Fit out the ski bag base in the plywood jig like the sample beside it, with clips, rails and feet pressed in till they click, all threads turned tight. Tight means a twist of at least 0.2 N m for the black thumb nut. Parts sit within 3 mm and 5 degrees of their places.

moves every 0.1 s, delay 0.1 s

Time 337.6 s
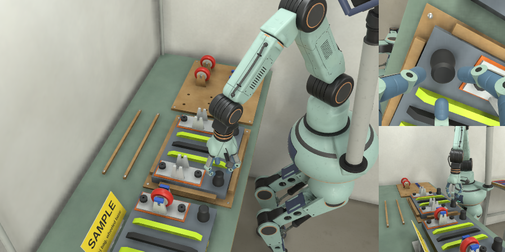C543 R523743466500600501407499536042t500471646i525514647m475514647e576626509

R496486553500515500500
R496488558500517499500
R496490558500517499500
R496492559500517499500
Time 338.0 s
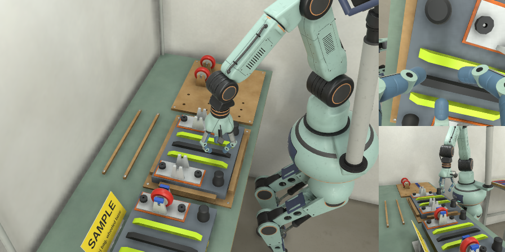C543 R522737487500600500416500554042t500471646i525515646m475514647e582621519

R496494560500517499500
R496495559500517499500
R496495560501518500500
R496496559501517500500
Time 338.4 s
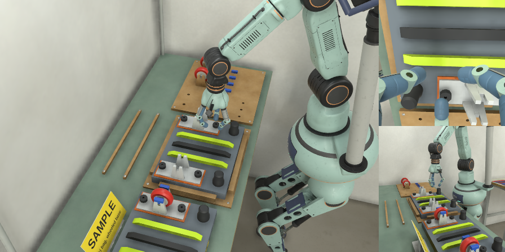C543 R520734513501600498432503574042t500471646i525515646m475514647e587619527

R496497559500517499500
R496498559500517499500
R496498559501517500500
R496499560501518500500
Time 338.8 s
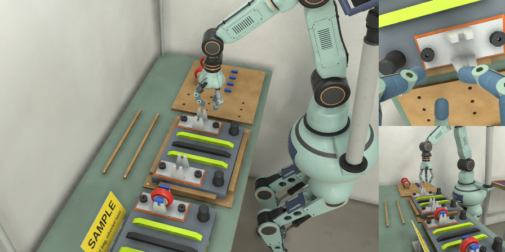C543 R518732539502600496454504589042t500471646i525515646m475514647e587619532

R495500559500517499500
R495500560500517499500
R496501560500517500500
R496501559500517500500
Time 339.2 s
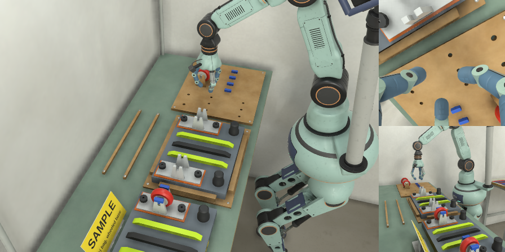C543 R516732565501600495479505598042t500471646i525515646m475514647e582622539

R496502559500517500500
R496504560500517500500
R496505559500517500500
R496508558500517500500
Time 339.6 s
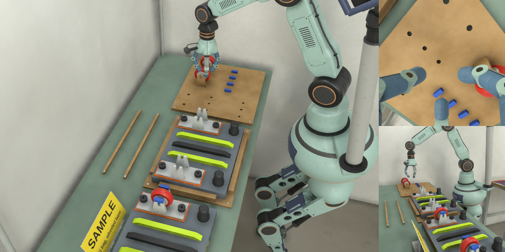C543 R515732591500600494504506600042t500471646i525515646m475514647e576627550

R496510554501516500500
R497511538501511500500
R498509520501506501500
R499506508
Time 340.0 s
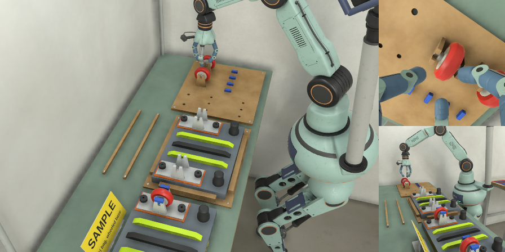C543 R513736613499600493526507596042t500471646i525515646m475514647e570636563

R500504502
R500507500500500500500
R500509499
R499506499
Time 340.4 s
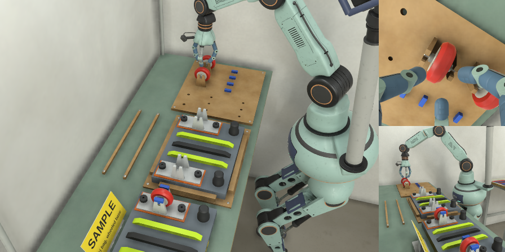C543 R513739615498600494528507596042t500471646i525515646m475514647e569637565

hold
R500500500
hold
R500501500
R500507500
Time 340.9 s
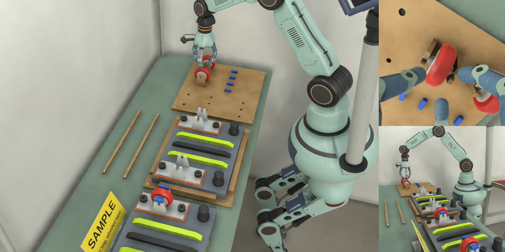C543 R513741615498600494528507596042t500471646i525515646m475514647e569638565

R500513499
R500516499
R500516500
R501511500
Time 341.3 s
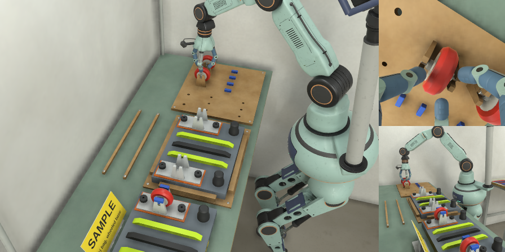C543 R513746615498600493528507596042t500471646i525515646m475514647e567639566

R500506500
hold
R500501500
hold
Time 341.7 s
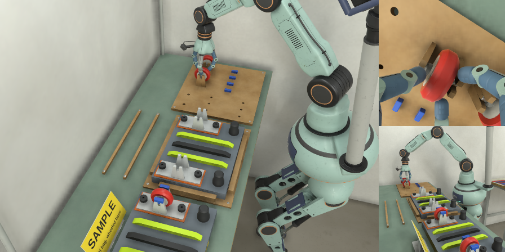C543 R513749615498600494528507596042t500471646i525515646m475514647e566640567

hold
Rt500505500i497498500m505497499
hold
Rt500505500i497498501m505497500
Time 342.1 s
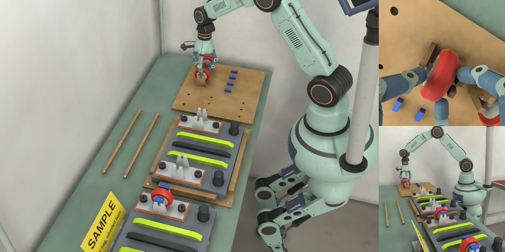C543 R513749615498600494528507596038t500474646i524514646m477513647e566640567

Rt500499500i497498501m499501500
Rt500499500i496498500
Rt500504498i496498498m505497498
Rt500510496i491495495m512493495
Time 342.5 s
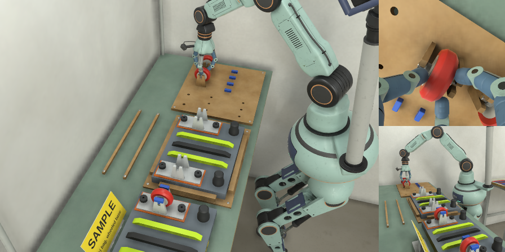C543 R513749615498600494528507596035t500474647i521512647m477513647e566640567

Rt500514495i486492493m517490493
R500498500t500514495i487491493m514491493
R500491500i491492495
R500482500
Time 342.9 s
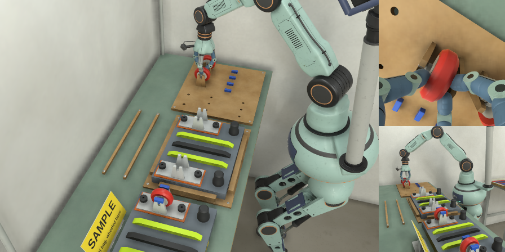C543 R513748615498600494528507596022t500476646i513511643m488511644e566640567

R500474500
R500470500m506491496
R500477499500501500500
R499486496
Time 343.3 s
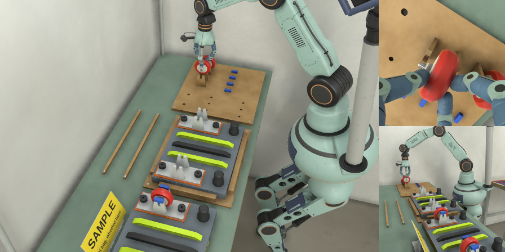C543 R513737615498600494528507596022t500476646i512511643m489511643e569637565

R499486484
R498482470
R498481454
R497483445
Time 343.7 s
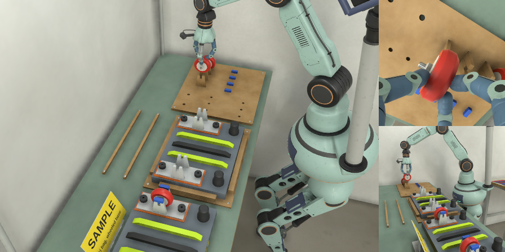C543 R512730605498600494529507595022t500476646i512511643m489511643e572632559

R497486440
R497489438
R497491438
R497493438
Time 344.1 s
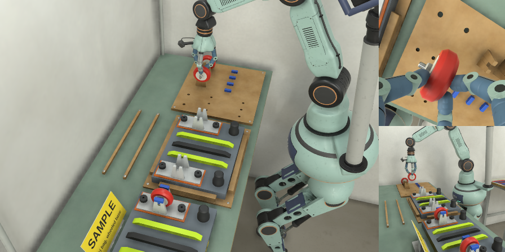C543 R511725579498600494529506595022t500476646i512511643m489511643e579624545

R496496438t500514494i495492496m505490496
R496498438
R496502438
R497506443
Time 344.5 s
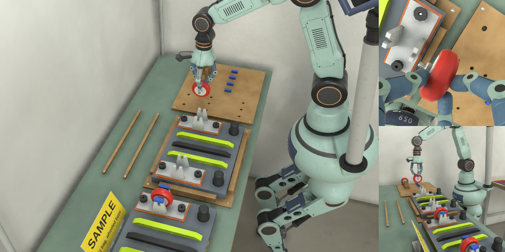C543 R510723552498600494529506595021t500476646i512511643m489511644e584620536

R498509460
R499510478
R499508491
R499507497
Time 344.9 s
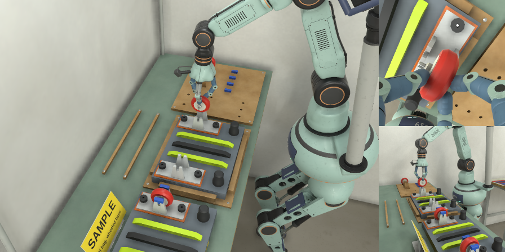C543 R509727536498600494529506595021t500476646i512511643m489511644e584620532

R500511499
R500515500
R500514500
R500509500
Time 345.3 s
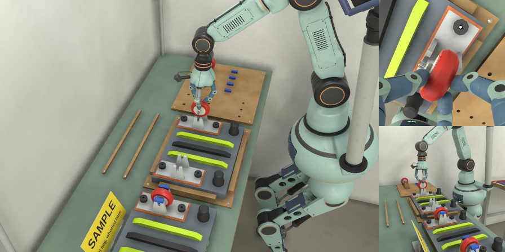C543 R509733536498600493529507595021t500476646i512511643m489511644e582621532

R501504500i496491497m504489496
hold
hold
hold
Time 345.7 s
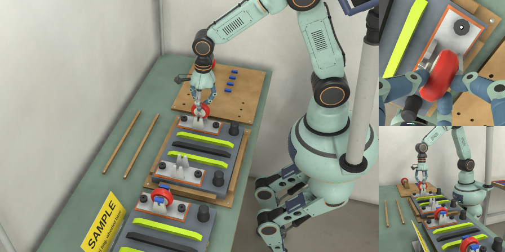C543 R509734536498600493529507595021t500476646i512511643m489511644e581622532

R499501501i494493496m507492495
R499502502498500501500
R500503501
R500504501
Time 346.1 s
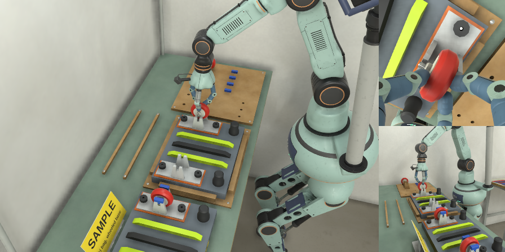C543 R509735536497600492529509595021t500476646i512511643m489511643e580622533

R500505500
R500505500
R500505500
R500505500
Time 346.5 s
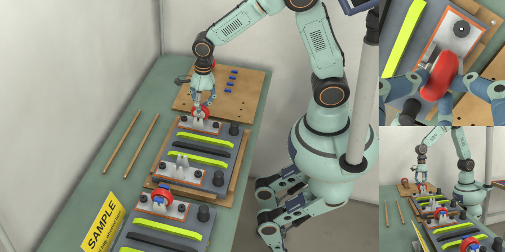C543 R509737536497600492529509595021t500476646i512511643m489511643e579622533

R500505500
R501505500
R501505500
R500505500
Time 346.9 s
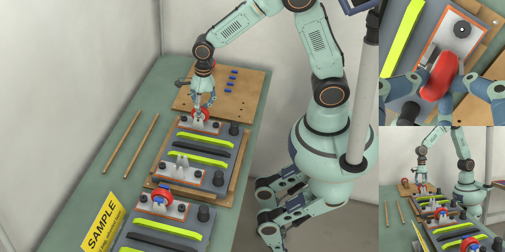C543 R509740536497600492529509595021t500476646i512511643m490511643e578623533

R500504500
R500503500
R500502500
hold
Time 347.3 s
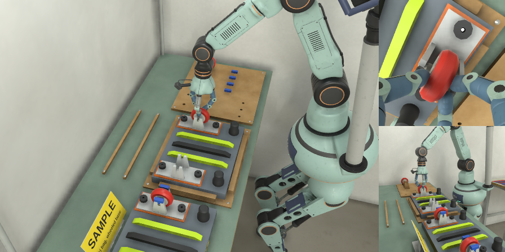C543 R509741536497600492529509595021t500476646i512511643m490511643e577624533

hold
Rt500510496i496494497m505494497
Rt500503499i499498499m502498499
Rt500499500i501501500m499500500
Rt500497500i503501500m497501500
Rt500497500i503501500m496501500
Rm497501500
hold
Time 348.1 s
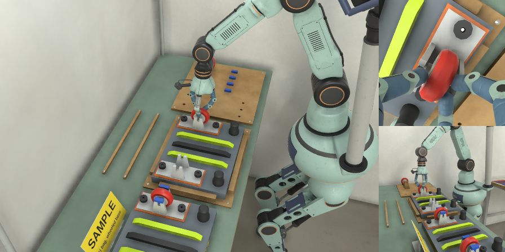C543 R509742536497600492529509595026t500473646i514513643m488513643e577624533

Rt500501500i503501501m496501501
Rt500501500i506501502m493501502
Rt500499500i507501502m492501502
Rt500499500i507501502m493501502
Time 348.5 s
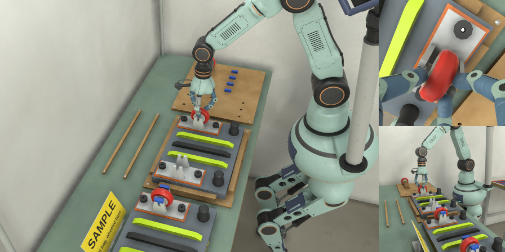C543 R509742536497600492529509595031t500473646i517513644m484513644e577624533

Ri506501502m494501502
Ri502500501
R500498500t500499500i502500501
R500488500
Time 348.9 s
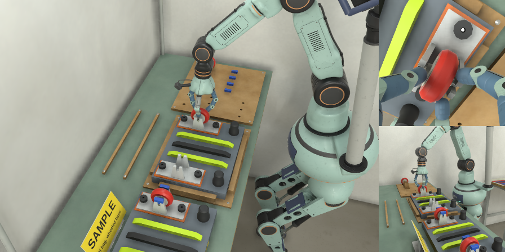C543 R509742536497600492529509595039t500472646i524514646m476514646e577624533

R500479500
R500482501
R500490503
R501492512
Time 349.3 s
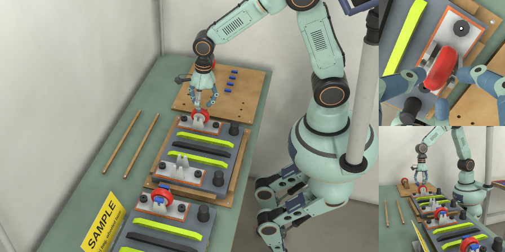C543 R509735537497600492529509595041t500471646i525514647m476514646e580622533

R502489523
R504488539
R506490552500499500500
R506493559
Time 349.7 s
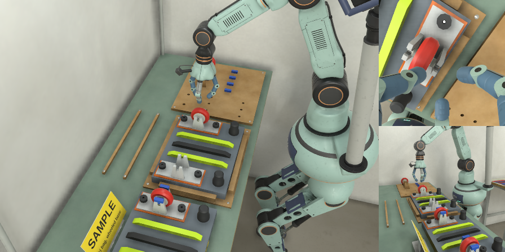C543 R510731547497600491529509595041t500471646i525514647m476514646e582621535

R506495561
R507497561
R507499561
R506501561502500499500
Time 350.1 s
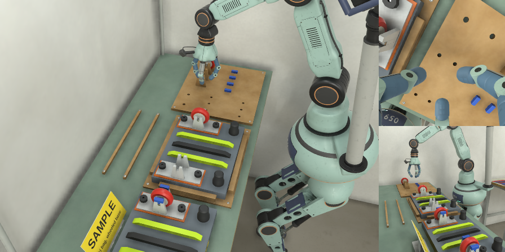C543 R513728573497600491528510595041t500471646i525514647m476514646e581623542

R506502560
R506503560
R507504561
R507506560
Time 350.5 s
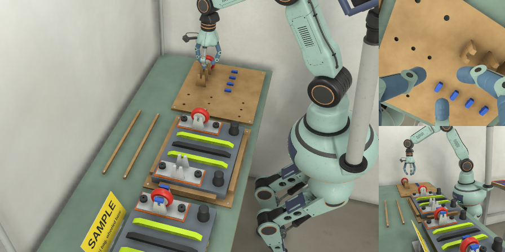C543 R515729600498600492528508596041t500471646i525514647m476514646e576628554

R506508560501499500500
R506511559
R506513555
R505514541
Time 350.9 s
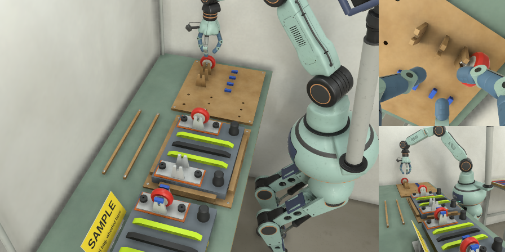C543 R518732626498600492527508596041t500471646i525514647m476514646e572638569

R502513525
R501509511
R500506503
R500507500
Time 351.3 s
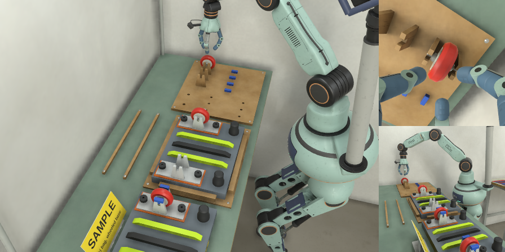C543 R520737639498600492527508596041t500471646i525514647m476514646e570645578

R500509499501500500500
R500507500
hold
hold
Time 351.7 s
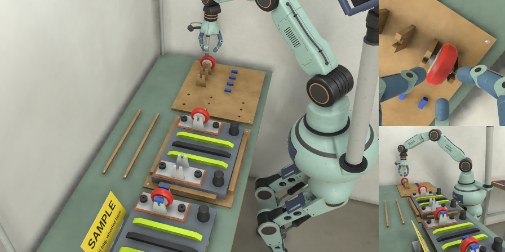C543 R520740639498600493527507596041t500471646i525514647m476514646e570646579

hold
R499506499
R499513499
R500517500500501500500
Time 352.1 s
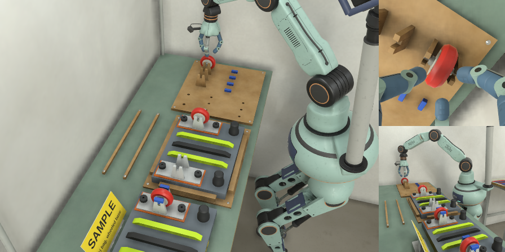C543 R519742639498600494527507596041t500471646i525514647m476514646e569646579

R500517500
R500512500
R500506500
R500503500
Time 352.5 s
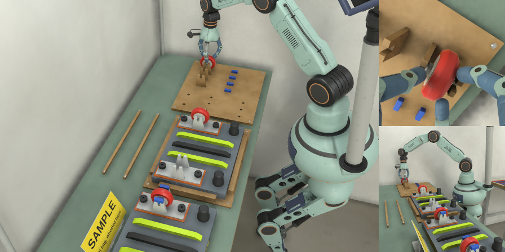C543 R519748639498600493528507596041t500471646i525514647m476514646e568648580

hold
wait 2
Rt500505500i495498500m503498500
hold
Rt500505500i495497500m504498500
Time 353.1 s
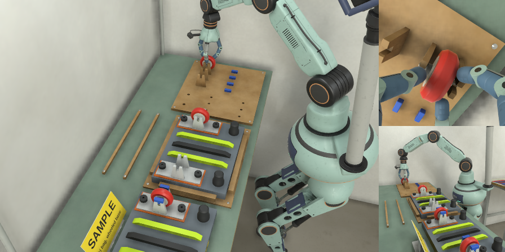C543 R519749639498600494528507596039t500472646i524514647m476514646e568649580

Rt500502500i501500500m499500500
Rt500504498i494496497m505496498
Rt500509496i488492494m511493495
Rt500513494i483489491m516490492
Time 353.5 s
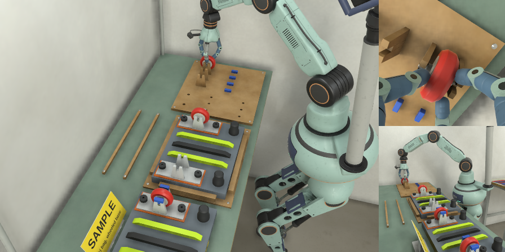C543 R519749639497600494528507596032t500476646i520513646m479513646e568649580

Ri488490494m512491494
R500495500t500513495i489491494m510492495
R500487500
R500478500i492491495m507492496
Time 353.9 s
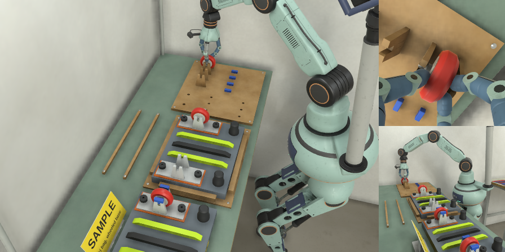C543 R519747639497600494528507596022t500476646i511511643m488511643e568648580

R500471500
R500472499
R499479497
R497482488
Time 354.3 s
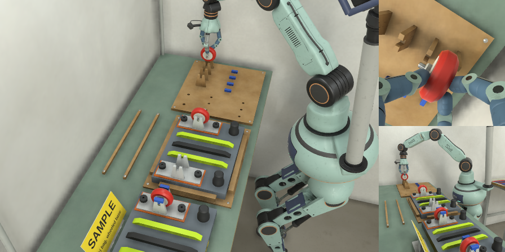C543 R519736639497600494528507596021t500476646i510511643m489511643e570645578

R495480474
R493477459
R491479448
R490482441
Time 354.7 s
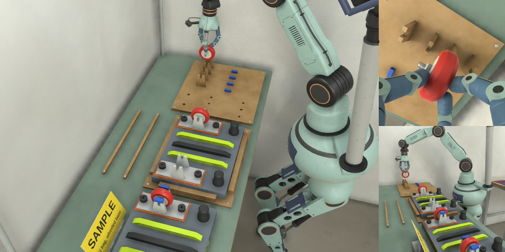C543 R517727625497600494528507596021t500476646i510511643m489511643e572637570

R490486440
R489488439
R489490438
R489492438
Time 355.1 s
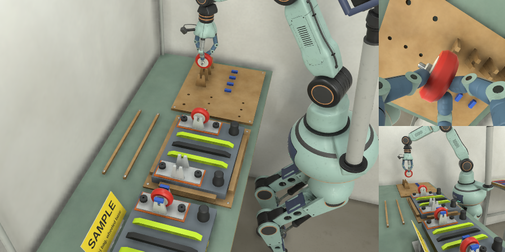C543 R512721599497600494528506596021t500476646i510511643m489511643e576628554

R489493438
R489494439
R489495438
R489496439
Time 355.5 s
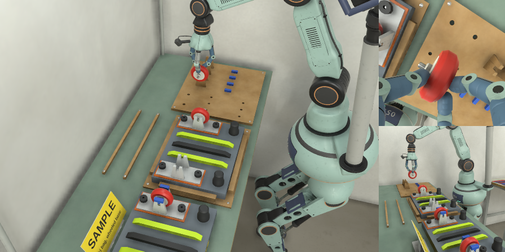C543 R508719571498600494528506596021t500476646i510511643m489511643e581623542

R488496439
R488498438
R488498438
R488499438
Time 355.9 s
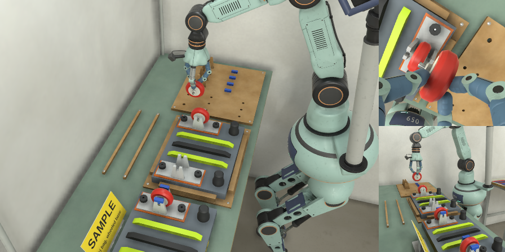C543 R503718544498600494528506596021t500476646i510511643m489511643e583621534

R489500439
R489502438
R488503438
R488504438
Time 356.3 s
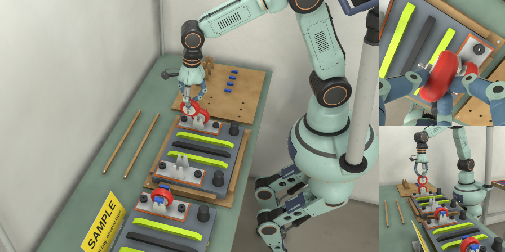C543 R499718517498600494528506596021t500476646i510511643m489511643e580622528

R488506438
R488509438
R489512440499501501500
R491515448
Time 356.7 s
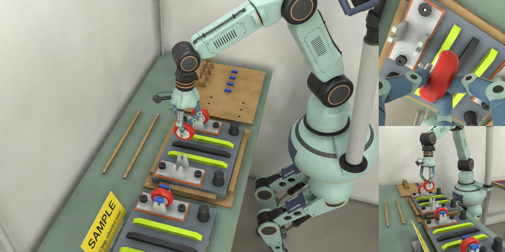C543 R494721489498600494529506596021t500476646i510511643m489511643e573626520

R493517462
R495515478
R498511491
R499510498
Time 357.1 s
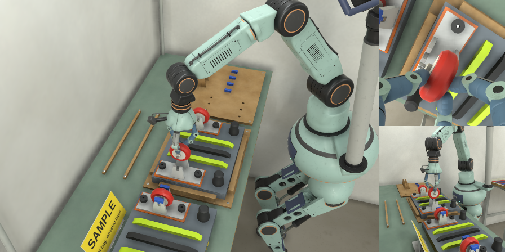C543 R491728475498600494529507595021t500476646i510511643m489511643e566632512

R500513500
R500514500
R500511500
R500506500
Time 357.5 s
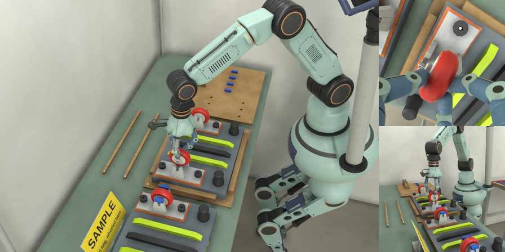C543 R491733475498600493529507595021t500476646i510511643m489511643e564634511

hold
Ri495490496m505492497
hold
hold
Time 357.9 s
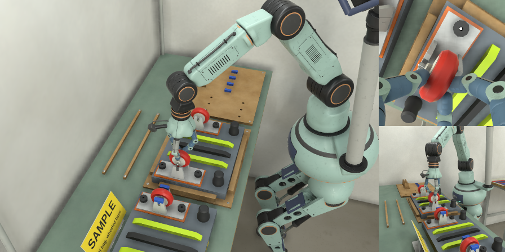C543 R491734475498600493529507595020t500476646i510511643m489511643e564634511

R500500501499499500500i494492496m505493496
R500502502498498500500
R500503502498499500500
R500504501
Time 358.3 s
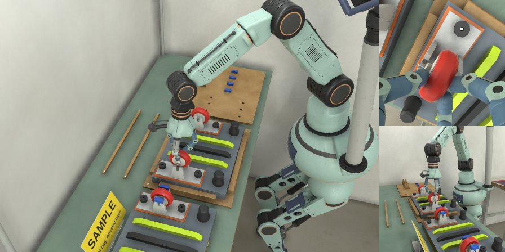C543 R491735475498600491528509596020t500476646i510511643m489511643e564634512

R501505500499500500500
R501506500
R500505500
R500505500
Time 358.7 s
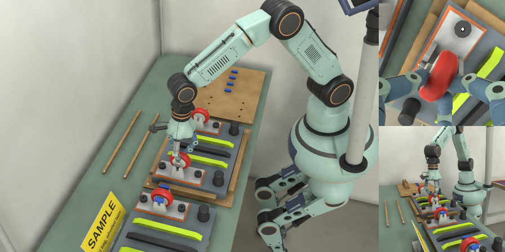C543 R491737475498599490528510596020t500476646i510511643m489511643e563634512

R500505500
R500505500
R500505500
R500505500
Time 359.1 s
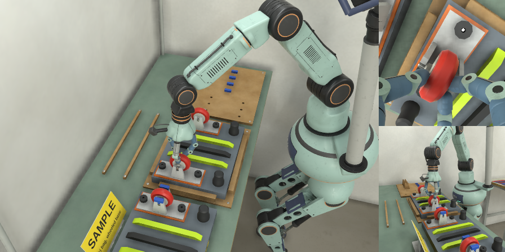C543 R491740475498599490528510596020t500476646i510511643m489511643e562635511

R500504500
R500503500
R500502500
hold
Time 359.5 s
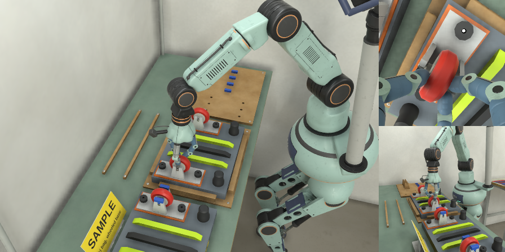C543 R491741475498599490528510596020t500476646i510511643m489511643e562636511

hold
Rt500510496i495494496m504494497
Rt500504499i498498499m501498499
Rt500499500i501500500m499501500
Rt500497500i503501500m497502500
